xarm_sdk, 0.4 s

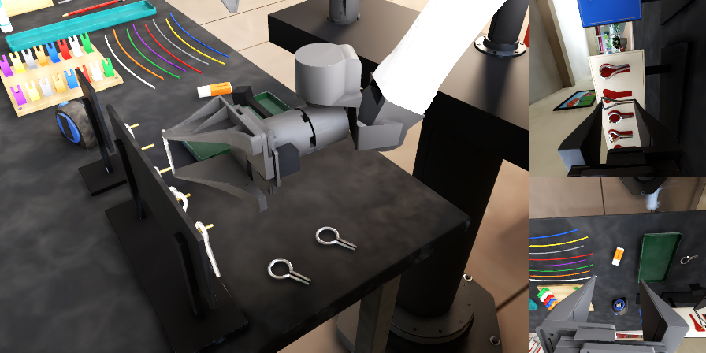R 364 -283 166, 21 -3 -98, 23 97 2, 75. L 614 -29 117, 98 -18 -2, -1 3 -100, 54. Camera 792 393 453, -44 -62 -65, -79 62 -5
right.set_servo_cartesian([364.2, -282.7, 165.8, 178.5, 12.3, 166.1])
right.set_gripper_position(850)
left.set_servo_cartesian([613.9, -28.8, 116.7, -91.1, 1.3, -100.5])
left.set_gripper_position(609)

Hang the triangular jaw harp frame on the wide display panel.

left.set_servo_cartesian([614.1, -28.4, 114.5, -91.2, 1.6, -100.4])
left.set_gripper_position(495)
